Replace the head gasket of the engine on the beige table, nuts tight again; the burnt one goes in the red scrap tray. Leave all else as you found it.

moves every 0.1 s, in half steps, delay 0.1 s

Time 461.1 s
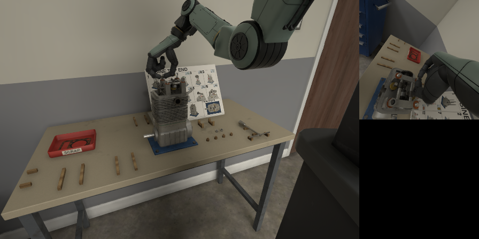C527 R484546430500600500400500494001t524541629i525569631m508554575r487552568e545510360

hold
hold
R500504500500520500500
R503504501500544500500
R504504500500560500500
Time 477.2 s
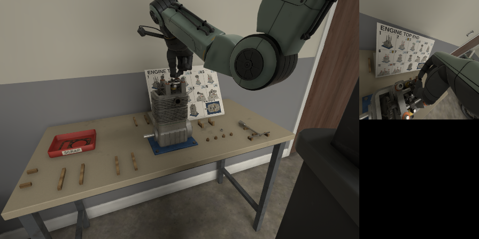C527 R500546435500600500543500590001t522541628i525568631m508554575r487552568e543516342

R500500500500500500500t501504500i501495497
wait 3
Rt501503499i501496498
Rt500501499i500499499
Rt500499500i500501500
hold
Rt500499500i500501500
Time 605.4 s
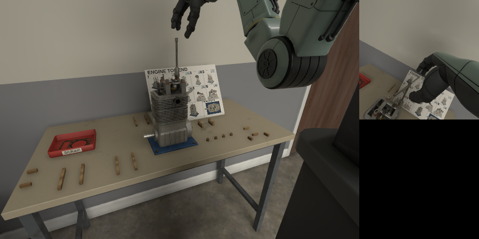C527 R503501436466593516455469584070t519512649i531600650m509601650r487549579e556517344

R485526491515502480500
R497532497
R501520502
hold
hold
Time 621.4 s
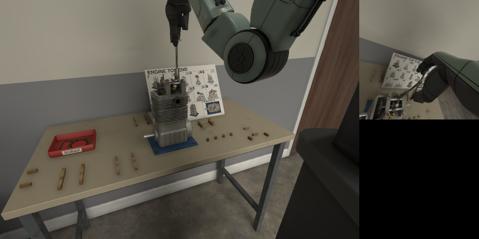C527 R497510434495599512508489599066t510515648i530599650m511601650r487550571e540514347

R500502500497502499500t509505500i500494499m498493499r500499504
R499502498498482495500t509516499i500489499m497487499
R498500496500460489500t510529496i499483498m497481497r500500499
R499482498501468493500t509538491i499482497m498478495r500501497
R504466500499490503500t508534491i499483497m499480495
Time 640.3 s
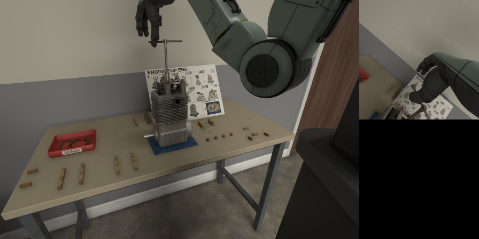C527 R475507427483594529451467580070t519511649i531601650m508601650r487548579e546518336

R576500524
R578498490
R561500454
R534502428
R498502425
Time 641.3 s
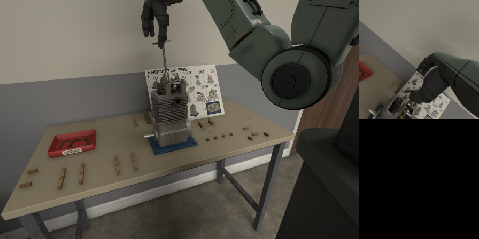C527 R481507414483594530451466580070t519511649i531601650m508601650r487548579e553520328

R484500573
R520500576
R555498557
R576498528
R577498491
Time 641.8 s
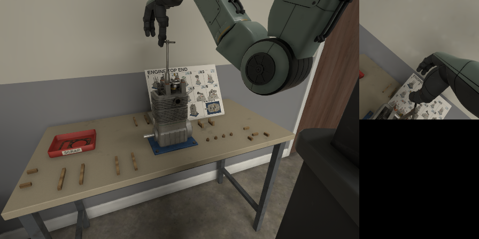C527 R482507432483594529451466580070t520511649i531601650m508601650r487548579e548518339

R566500456
R536502432
R501502423
R464502433
R436502454501494497500
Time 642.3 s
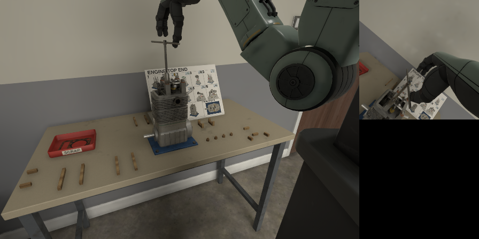C527 R492507417482594530451465580070t519512649i531601650m508601650r487548579e557520326

R415502480508468494500
R409500507517440488500
R434498529519434488500
R464498542518438490500
R486498539516438493500
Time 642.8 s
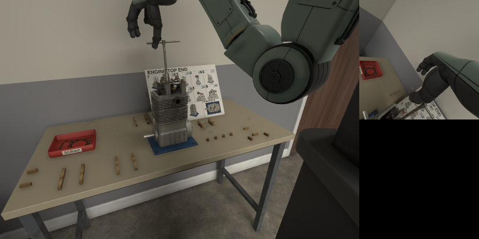C527 R472507417478592533420464548072t519510649i531601650m508601650r487548579e551519332

R504500524518436492500t500502501
R510500513515450494500t500503501
R507498506507478497500t499502500
hold
hold
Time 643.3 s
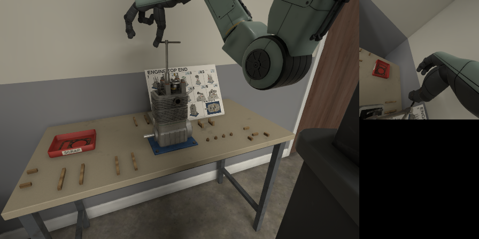C527 R471507421470590533406466509069t521513649i531601650m508601650r487548579e549517343

Rt498499500
hold
Rt498499500
R503502503
Rt498499499
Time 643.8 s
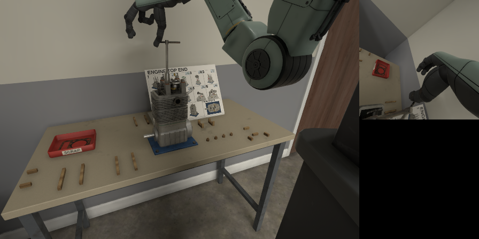C527 R471507421470589533407466509069t520513649i531601650m508601650r487548579e549517344

hold
R500500500t499498499
hold
hold
Rt500499500
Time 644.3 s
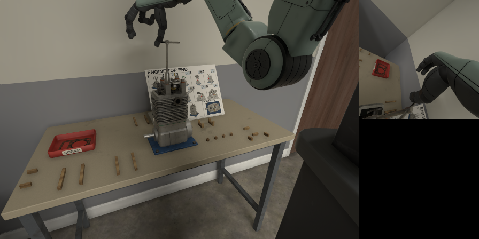C527 R472507421470590533407466509070t519512648i531601650m508601650r487548579e549517343

R499498498
R491486489t500499501
R484474479
R498466475t501501500
R525466476498498496500t501501500
R577482475497498484500
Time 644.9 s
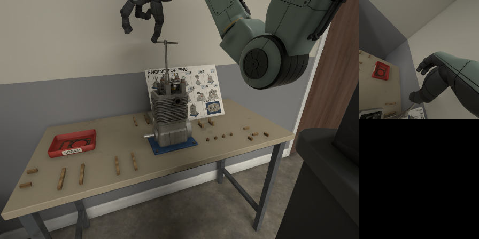C527 R470502418470589533406466509071t519511649i531601650m508601650r487548579e548516344

R613504475498498470500
R584518483499498468500
R532526493497498473500
R501534497497498484500
R494536501
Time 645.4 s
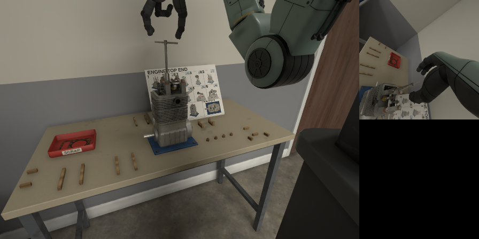C527 R490503412489594532401486507070t519511649i531601650m508601650r487548579e550516345

R500530500
R504520498
R504510498
hold
hold
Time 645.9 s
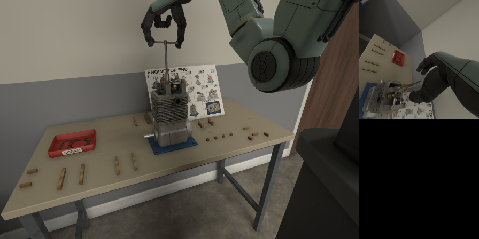C527 R490510412491594532401489507070t519511649i531601650m508601650r487548579e551518341

hold
hold
hold
hold
hold
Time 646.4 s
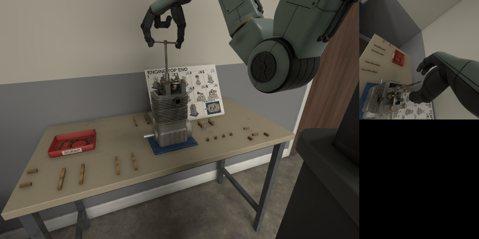C527 R489511412492594532401489507070t519511649i531601650m508601650r487548579e552518341

R499498498
hold
R502500499
hold
R499498503489516500500t500503500i500497500m500496500
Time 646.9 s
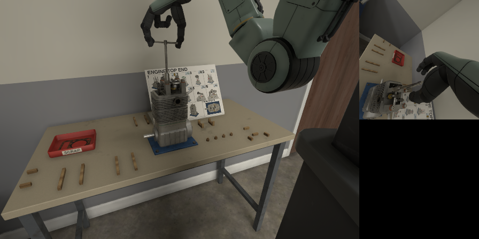C527 R489510412492594532401489507070t519511649i531601650m508601650r487548579e552518341

R496496506471542504500t500507500i500493500m500493500
R495496509463558510500t500510500i500490500m500490500
R498498510465564515500t500511500i500489500m500489500
R499498507475566513500t500510500i500489500m500489500
R498498501490568507500t500510500i500489500m500489500
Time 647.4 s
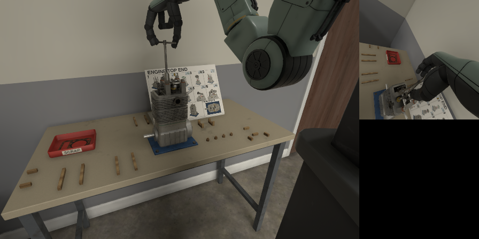C527 R489510413493599510413489548051t519521649i531591650m508591650r487548579e550517343

R496498500501570502500t500510500m500493500
R496498500502570499500t500502500i500495500m500494500
R496500502502568499500t501504499i500497499m500497499
R497500503502568499500t502517495i499491497m499491496r500500497
R499500503501568502500t503531489i498486495m499486493r500500496
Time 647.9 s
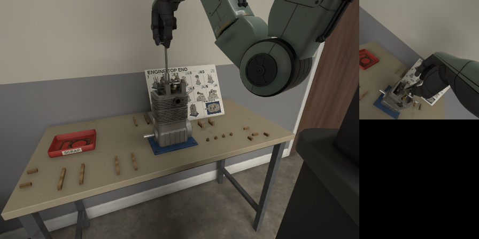C527 R488510413495599509462490592030t519530649i531579650m508579650r487548579e546518337

R499498503500568509500t503530489i498486496m499485494
R503496501502566519500t502520493i499488497m500487496r500500497
R506498499507564532500t500511497i499491498r500500497
R508498499512560538500t499506499i499493499m500493499r500500497
R509500496517558538500t499503500i500498500m500495500r500501497
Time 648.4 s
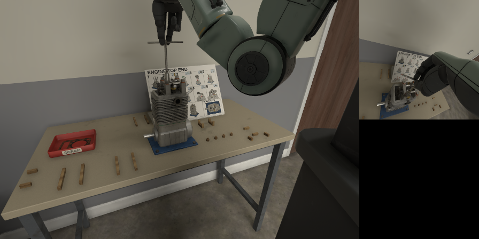C527 R488510414487598515527489596001t521548644i530566647m508570647r487548574e540517336

R506502493522558534500t499498501i501503502m500499501r500501497
R503506492524558531500t499495501i501506502m500500501r500501497
R501506493525554528500t499494502i501506502r500501497
R500504496518534516500t500495501m499499499r500501498
Rt501498501i500500501m500497499r500501501
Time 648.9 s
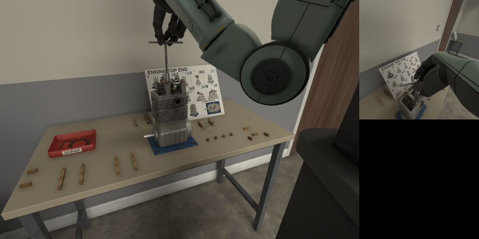C527 R489509414472584547576489564010t519541647i530569649m509572650r487550569e543518329

R500502500500502500500r500500503
Ri500500501r500499504
Rt501500500r500499504
Rm499498499r500499504
R500500500r500499503
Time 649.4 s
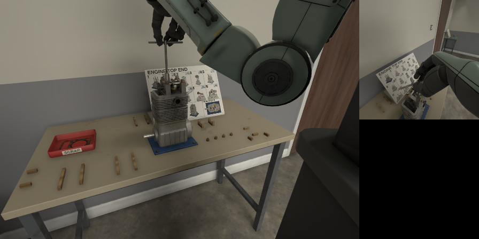C527 R489509414473582551580489560014t519538648i530570650m509572650r487550573e543518329

Rr500499503
Rm500498500
R498502501
Rt501500501r500500501
hold
Rm500499499r500500501
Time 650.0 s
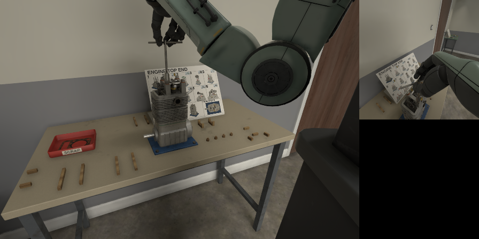C527 R489510414473582551580489560014t519537649i530570650m508571650r487548577e543518329

hold
R500494500497496499500
R500484500494490496500m500499500
R499472503490482491500t500499500i500501500m500500501
R500464504485472485500m500501500
R498468505481460478500t500498500i500503500m500503500
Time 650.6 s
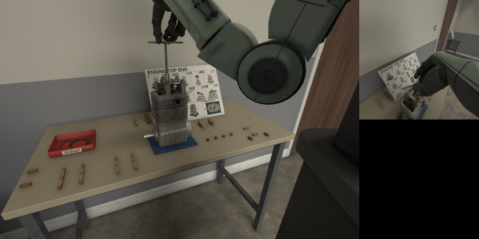C527 R489506414472585545574489566015t519537649i530570650m508572650r487548578e541518331

R496484506481450471500t500496500i500507500m500506500r500500501
R494496507478444466500t500493500i500510500m500509500
R493498505481440460500t500490500i500511500m500510500r500500501
R492500501488438457500t500489500i500511500m500510500r500500501
R493502499494436461500t501489500i500511500m500510500
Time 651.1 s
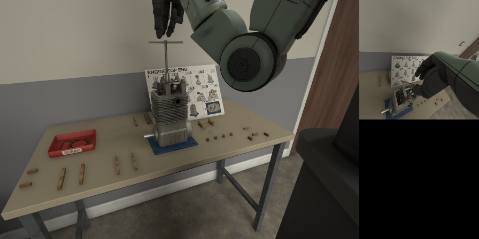C527 R488503415485598516530489595032t519530649i530580650m508581650r487548579e536515339

R497500497497434477500t501489500i500511500m500511500
R500500496499430494500t500489500i500511500m500511500
R505500498500430500500t500490500i500510500m500510500
R507500497501432502500t500495500
R504500498501432502500
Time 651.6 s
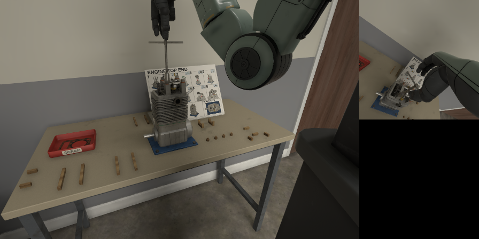C527 R488503414498600510464490593066t519513649i530598650m508598651r487548579e541516342

R503500497499434503500
R504500498499434503500
R503500497507432497500
R504502494523432488500
R504504489537432486500
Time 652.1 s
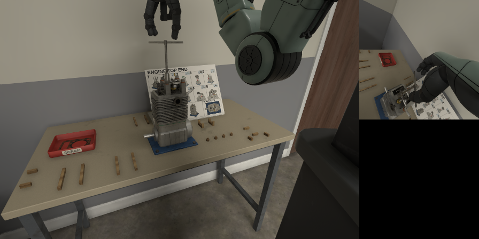C527 R488503413493599509415489551071t520511649i530601650m508601650r487548579e547515348

R504506489542436491500
R507506490543438494500
R508506494542440501500
R512506497540442507500
R512508497539444509500
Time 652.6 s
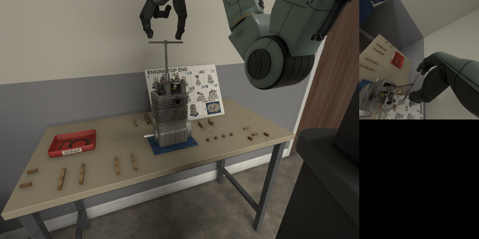C527 R489504412484589542402489487071t520511649i530601650m508601650r487548579e552517343

R508512499530456509500
R504518500516470506500
R501524502506484504500
R501528502
R500524500
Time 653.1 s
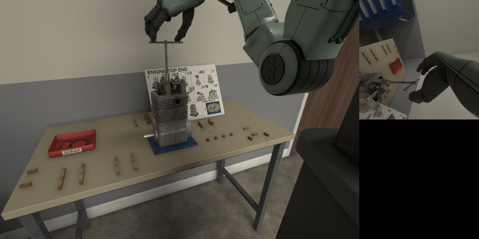C527 R490507412460576552414489450071t520511649i530601650m508601650r487548579e557519338

R500518500
R500510500
hold
hold
R496496500484526494500
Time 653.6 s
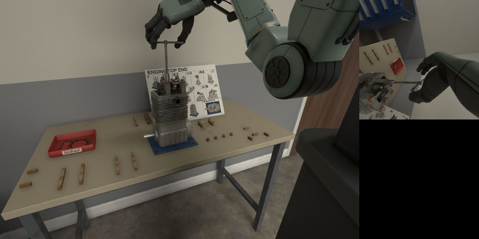C527 R490511412461576551414489450071t520511649i530601650m508601650r487548579e557519336

R491494500468550488500
R489492500464556487500
R489492505460558493500
R490494507458560499500
R494494507458562503500t501501499m500500499
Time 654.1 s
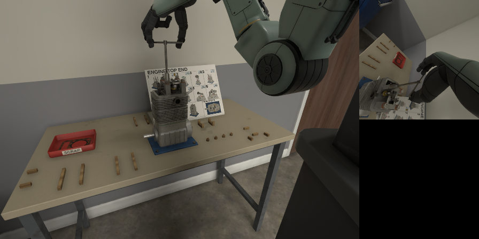C527 R489511412487591539401489493071t519511649i530601650m508601650r487548579e553518339

R497494508456562508500
R497496508464564512500
R498498505475566513500t502502500m499499500
R498498501487566510500
R497498499495566504500t504502501
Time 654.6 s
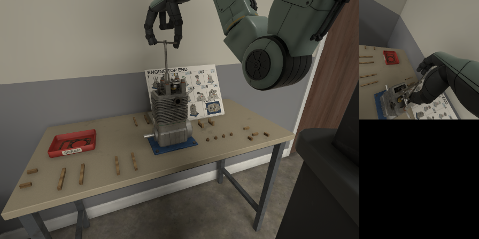C527 R489510413493599509417489554072t517511648i530601650m509602649r487548579e549517342

R496500500500566500500m499498500
R496500500500562500500t506503501
R496500500500558500500t506503500m499499500
R496500502501556497500t505507500i500498500m499497500r500500499
R498500501499554498500t505512500i500495500m499494500r500500496
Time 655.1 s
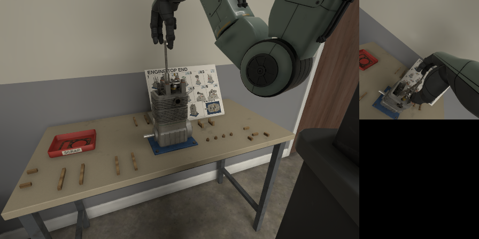C527 R488510414495599510462489592072t515510648i530601650m509603650r487548579e546518337

R498500501499552498500t506515499i500493499m499492499
R498500501499540498500t507512500i500496500r500500496
R498500501499520498500t508507500i500499500m498493499r500500497
Rt509503501i500503500m498494500r500500497
R501500502500506500500t509502501i500503500m497495500r500501497
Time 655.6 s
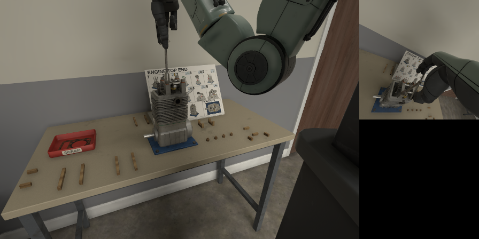C527 R488510414500599511496489599065t510515648i530595650m511603650r487548574e540516337

Rt509501501i500503500m497496500
Ri500502500r500501500
R500500500497490499500t509512500i500495500m497490499r500500502
R501500497497464499500t510526498i499488499m497484498r500500501
R503492497500462500500t510539493i499482498m498478496r500501499
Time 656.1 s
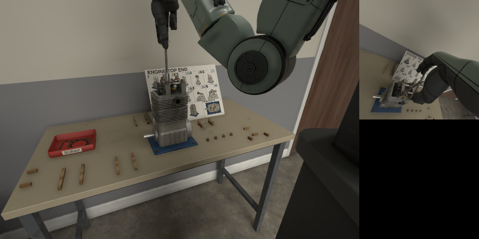C527 R488510414500599511492489599067t512514648i530598650m510602650r487550572e540516338

R502474499501482502500t508537491i499482497m499480495r500501497
R509468505497496512500t508531490i499484497m499481495r500501497
R525478511490500526500t507521493i499487497m499483495r500501497
R539490514486500537500t502510497i500489498m500489498
R545496513486498539500t498475511i502509504m501509506r500498510
